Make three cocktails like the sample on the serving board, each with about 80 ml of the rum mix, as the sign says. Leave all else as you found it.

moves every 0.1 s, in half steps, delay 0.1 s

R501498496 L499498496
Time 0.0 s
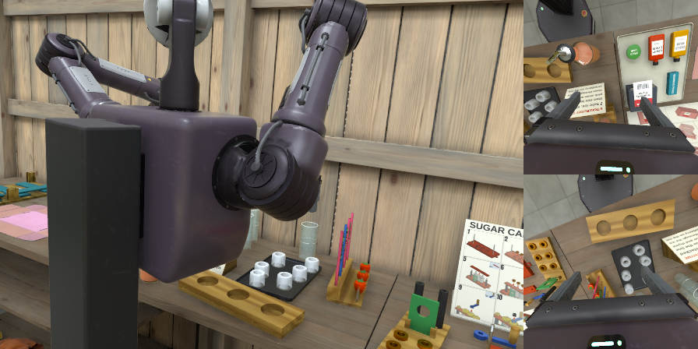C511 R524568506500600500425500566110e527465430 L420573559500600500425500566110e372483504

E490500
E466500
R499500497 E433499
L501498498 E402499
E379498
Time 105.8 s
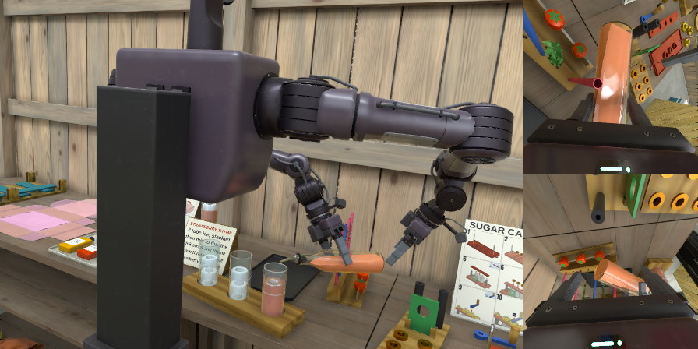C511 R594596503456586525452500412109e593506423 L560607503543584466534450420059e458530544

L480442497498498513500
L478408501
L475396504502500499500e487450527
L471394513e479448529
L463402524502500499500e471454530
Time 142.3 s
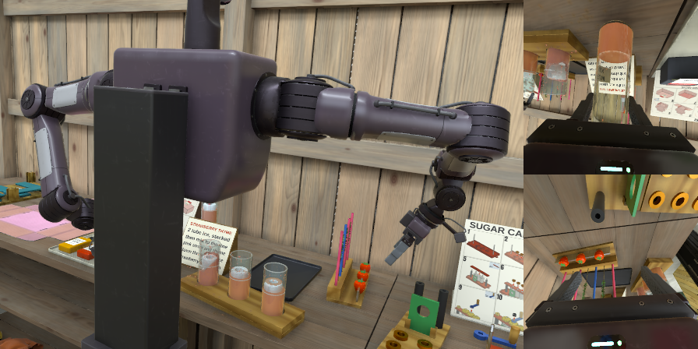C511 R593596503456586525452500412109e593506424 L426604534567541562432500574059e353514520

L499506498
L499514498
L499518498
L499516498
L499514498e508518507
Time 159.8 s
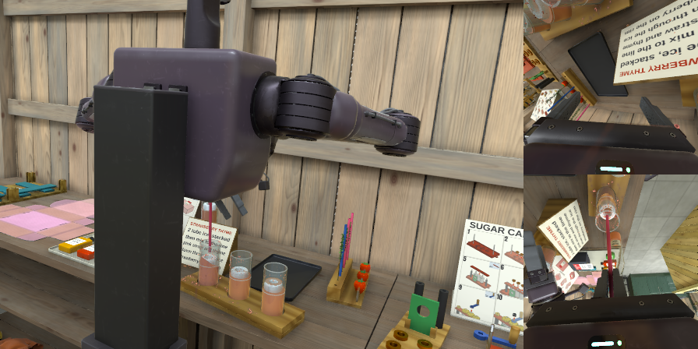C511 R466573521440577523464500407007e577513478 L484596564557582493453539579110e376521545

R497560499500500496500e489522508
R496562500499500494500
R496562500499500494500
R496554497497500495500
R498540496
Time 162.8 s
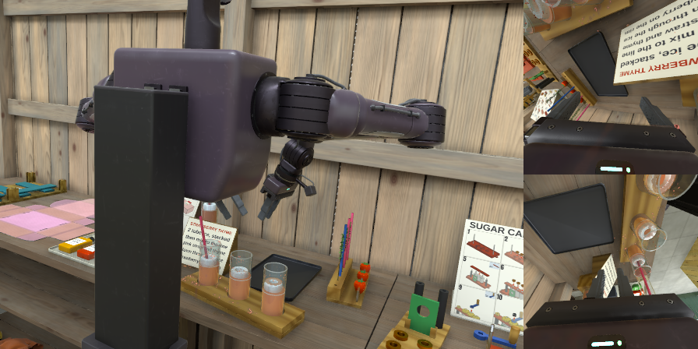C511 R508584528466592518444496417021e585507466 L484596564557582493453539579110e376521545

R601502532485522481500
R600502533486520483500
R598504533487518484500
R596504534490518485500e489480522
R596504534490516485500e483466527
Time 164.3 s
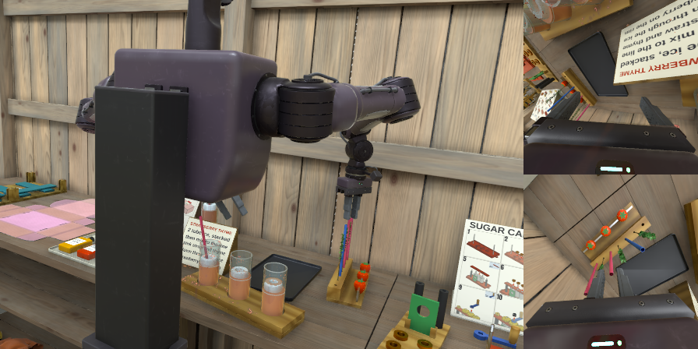C511 R574587553499600500417499445021e574494482 L484596564557582493453539579110e376521544

hold
hold
hold
hold
R498500496
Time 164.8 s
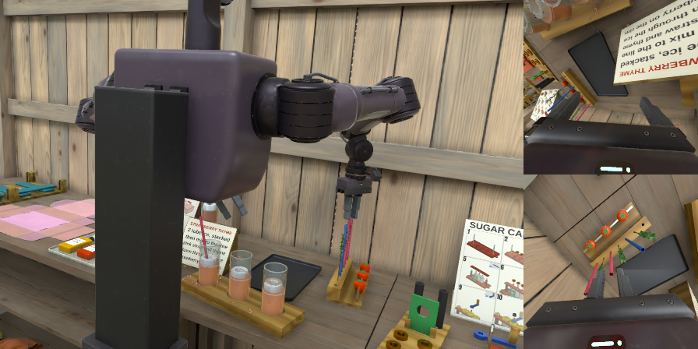C511 R574587553499600500417499445021e574494482 L484596564557582493453539579110e376521544

hold
hold
hold
R498510496
R498524496
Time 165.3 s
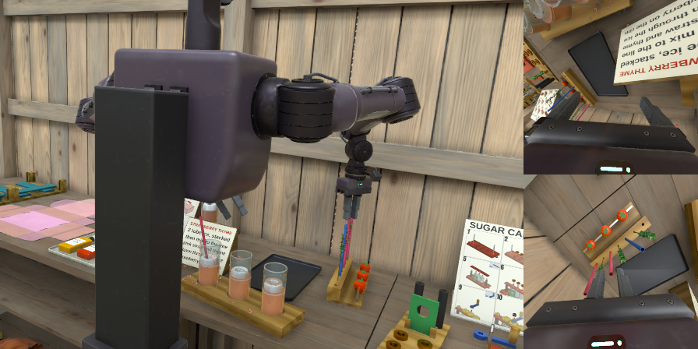C511 R574588553500600500417500445021e574494482 L484596564557582493453539579110e376521545

R498536496501500497500
R500544496
R501538497
R500528496
R500514496
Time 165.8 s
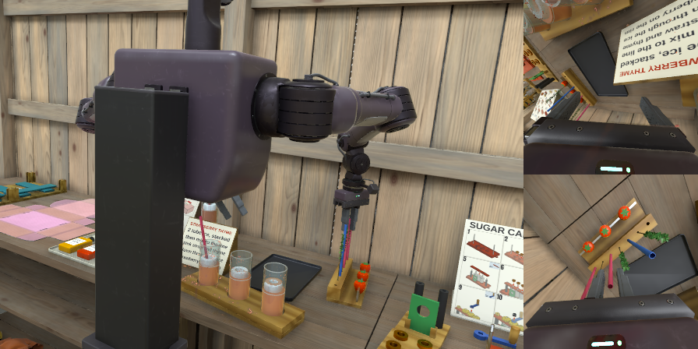C511 R574598553501600500417501445021e573500483 L484596564557582493453539579110e376521545

hold
hold
R498498496500500500487
hold
hold
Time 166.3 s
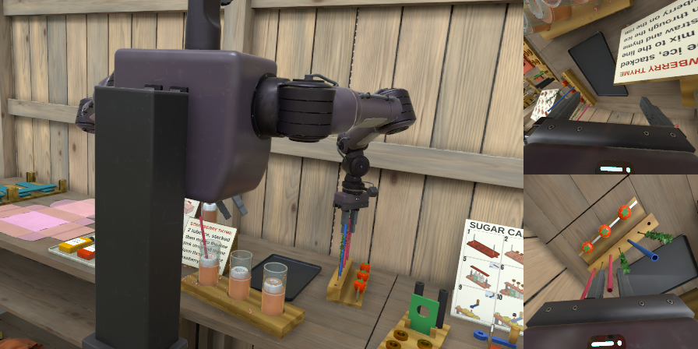C511 R574599553501600500417501445021e573501483 L484596564557582493453539579110e376521545

R501498497
hold
hold
hold
R500484496
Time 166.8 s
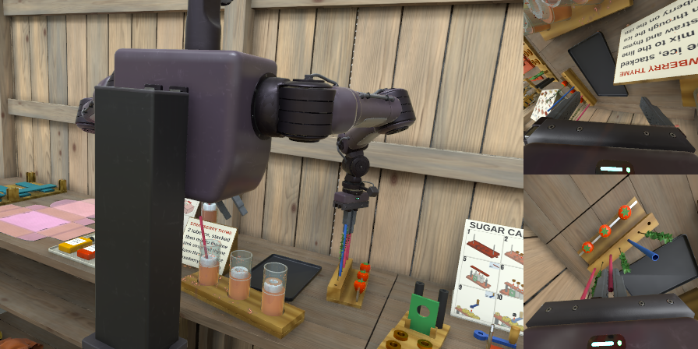C511 R574599553501600500417501445007e573501484 L484596564557582493453539579110e376521545

R500466496
R501446497
R496432497
R481432499
R461440503e484458509
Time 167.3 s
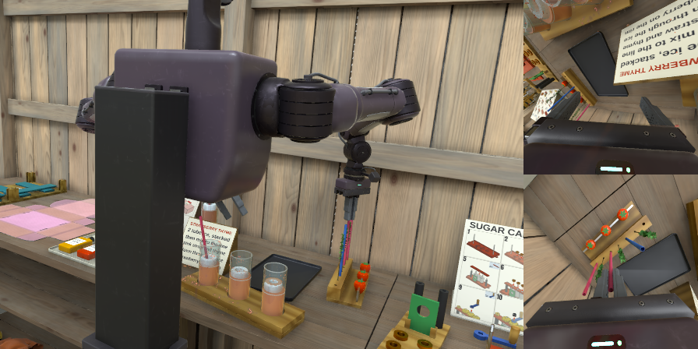C511 R573586553501600500417501445007e574495482 L485596564557582493453539579110e376521545

R431452503500498500500e476456515
R406462499e472462520
R395468486498498501500e477466512
R397470474e483472507
R402472462501498502500e485466501
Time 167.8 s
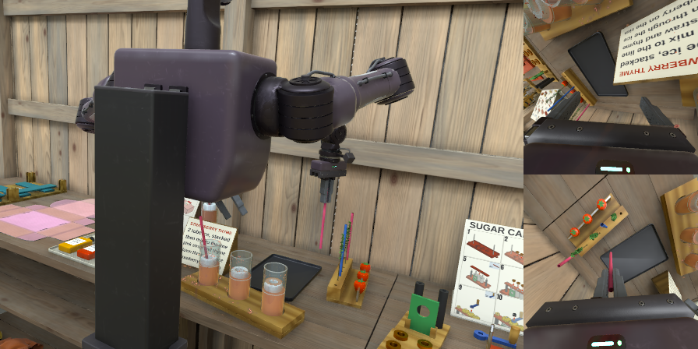C511 R550575552501600500417501444007e570484483 L484596564557582493453539579110e376521544

R406472453e487468500
R408472448498498501500e488478502
R409474445498498501500e481470503
R410474442e479468502
R412474438498498501500e481476503
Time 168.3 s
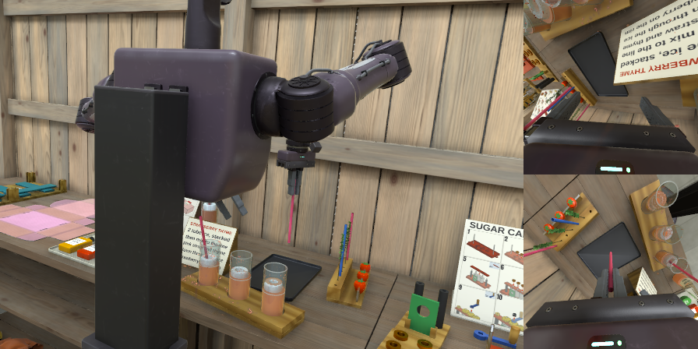C511 R524567539501600500418500442007e566475483 L484596564557582493453539579110e376521545

R416474434498496501500e477474503
R419474430e471466502
R424476423498498501500e475474504
R430478417497496499500e479484507
R439488417497496499500e482494510
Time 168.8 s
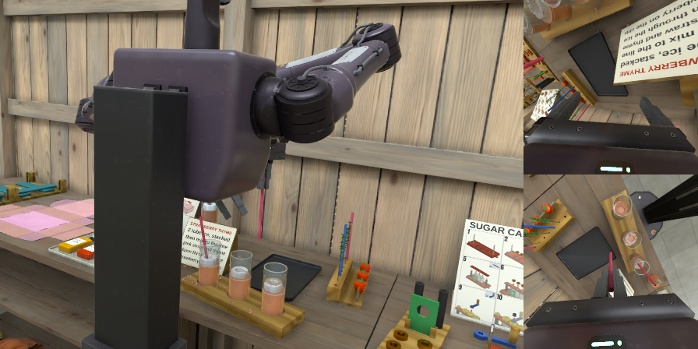C511 R501561520501600499420500440007e560466483 L484596564557582493453539579110e376521545

R449498418497496499500e483500511
R466504437e490502510
R483504459498498501500
R494502481
hold
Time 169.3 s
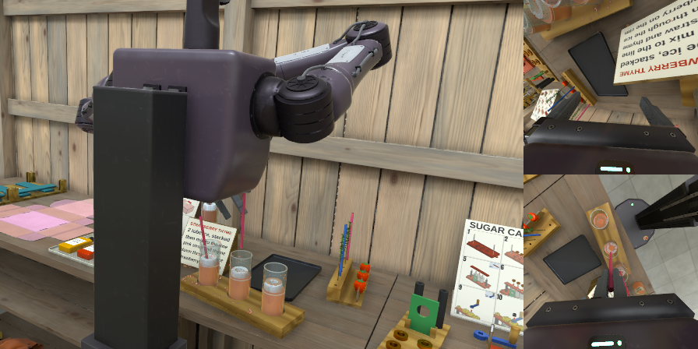C511 R491561504502600497422500438007e556465485 L484596564557582493453539579110e376521545

R501500497
hold
hold
R502510495
R502524495
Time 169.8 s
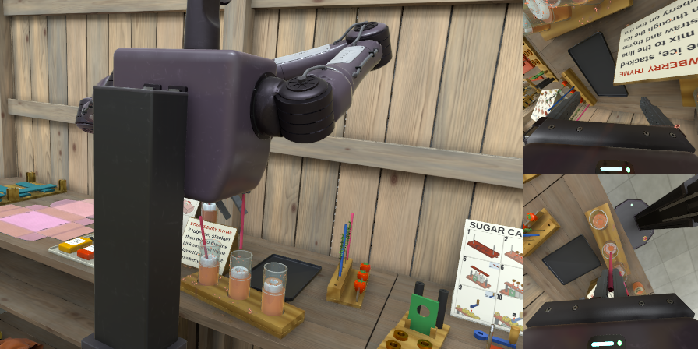C511 R491561504502600497422500438007e556466486 L484596564557582493453539579110e376521545

R503542496502500499500
R504556498
R503554496
R501548497500498500500
R501548497499498498500e484522520
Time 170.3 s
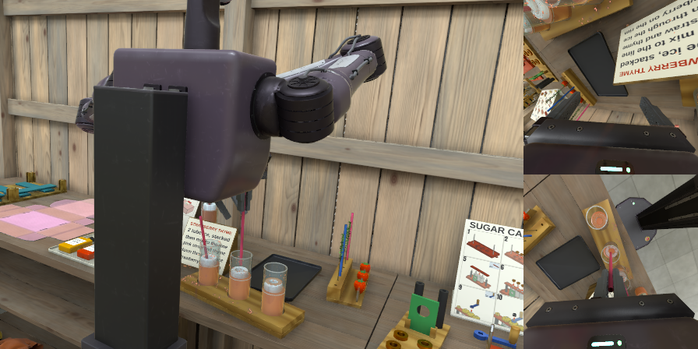C511 R491574504502600497422500438007e555472490 L484596564557582493453539579110e376521545

R499552498496500497500
R498554501496500497500
R496554502496500497500
R498550501496500497500
R500542500498500496500
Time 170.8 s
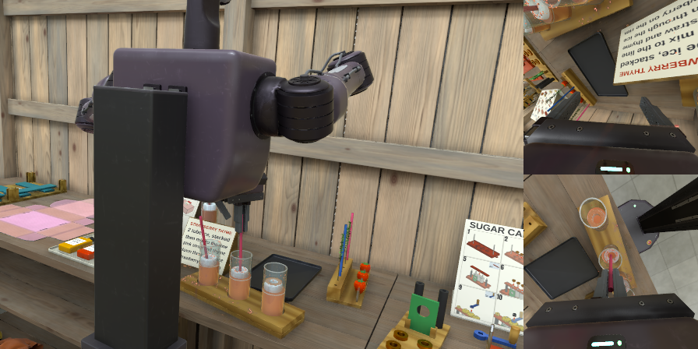C511 R491589505505600494422500437007e550480497 L484596564557582493453539579110e376521545

R499530498
R498520496499500498514
R501510497
hold
hold
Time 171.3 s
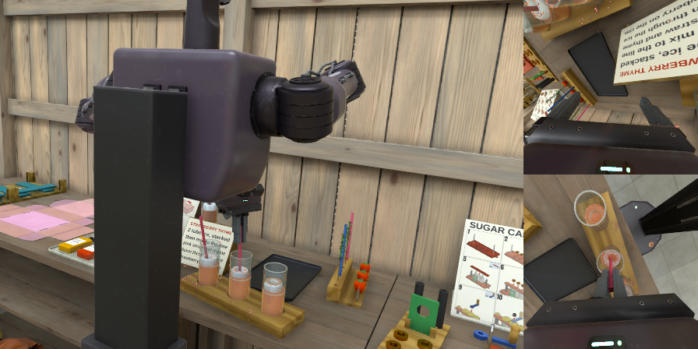C511 R490596505507599492422500437007e547486500 L484596564557582493453539579110e376521545

hold
hold
hold
hold
hold
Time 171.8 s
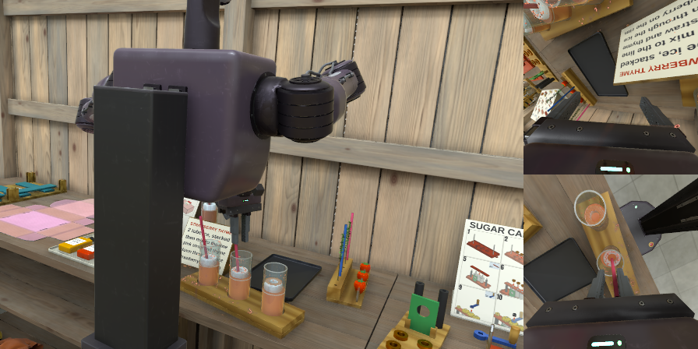C511 R490596505507599492422500437021e547486500 L484596564557582493453539579110e376521545

hold
hold
R499486498e496486497
R500470500
R505448504501502502500
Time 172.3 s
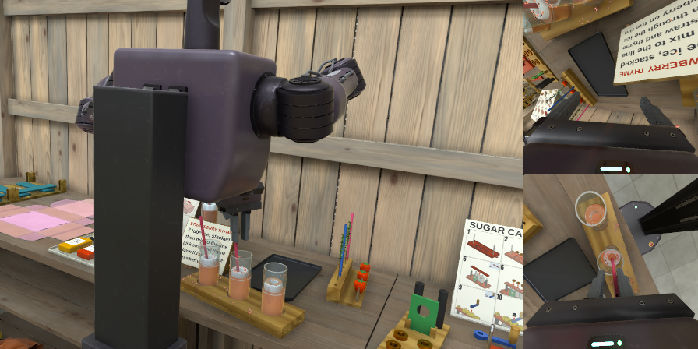C511 R490593505507599492422500437021e546485500 L484596564557582493453539579110e376521545

R516434512503504501500
R547452527506506503500
R578480540510508506500
R593494545513512507500e572488445
R591494551515512506500
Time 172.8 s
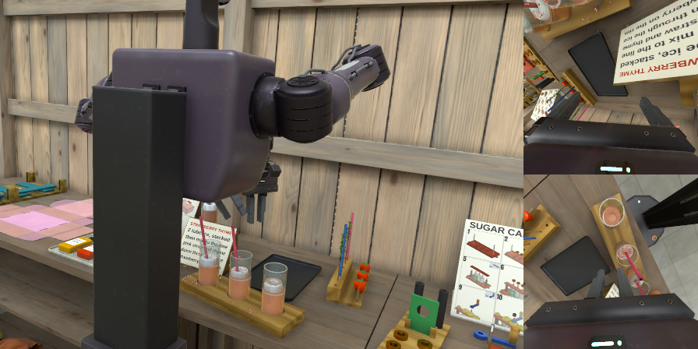C511 R502583513503600498419501442021e558477491 L484596564557582493453539579110e376521545

R587494551515514506500
R585496552517516507500
R584500554520518507500e552508445
R586504558520518507500
R587504560521520509500
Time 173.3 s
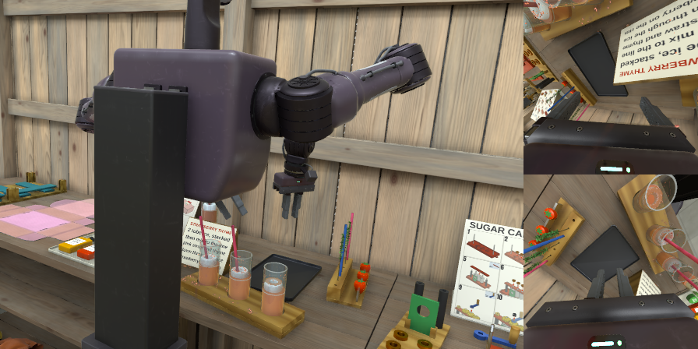C511 R527582529497599514411504455021e575477475 L484596564557582493453539579110e376521545

R587506555521522509500
R589504554522522506500
R586504554522520506500e529536461
R586506554520520507500e524540469
R586508554517520507500e516534482
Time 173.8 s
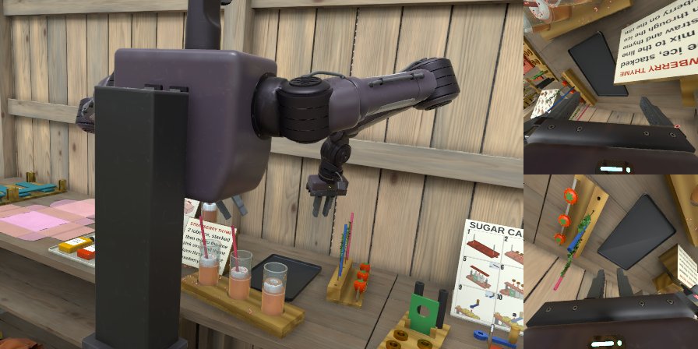C511 R551584545494594534403503474021e585485462 L484596564557582493453539579110e376521545

R587510555516518505500e507526496
R585512556516516505500
R579512553514514504500
R570512546511512503500
R549508532508510502500
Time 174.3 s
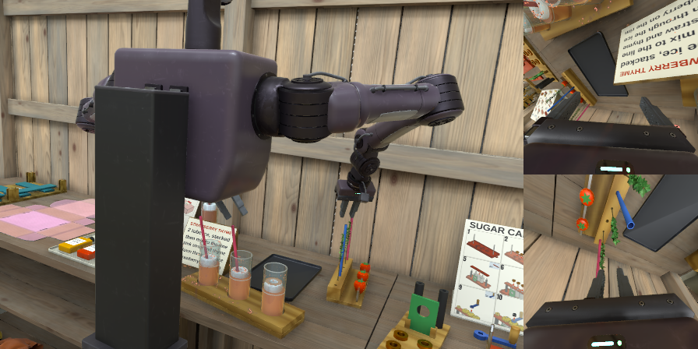C511 R575587561496588547400500490021e588493460 L485596564557582493453539579110e376521545

R530504518505506502500
R513500507
R503498501
hold
hold
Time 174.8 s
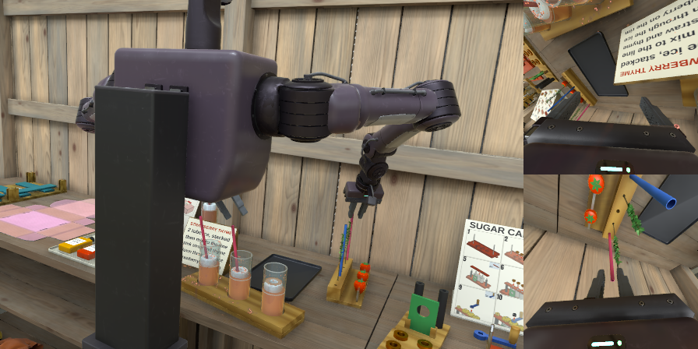C511 R581589565497587550400500494021e587496461 L485596564557582493453539579110e376521545

hold
R496508505
R494520510e490508524
R495532516e486514533
R496538522
